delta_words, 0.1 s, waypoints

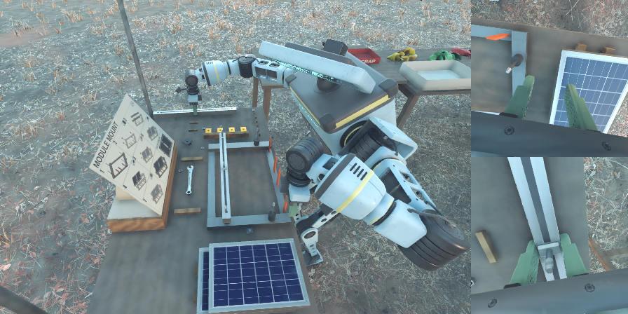R -241 817 1268, 0 100 1, -10 -1 99, 30. L 164 620 446, -1 100 0, -3 0 -100, 42. Base. Camera 1643, 0 69 73, 100 0 0

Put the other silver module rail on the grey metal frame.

R right 1 up 37 near 1 tipnear 1 close 30 L away 1 B500500500
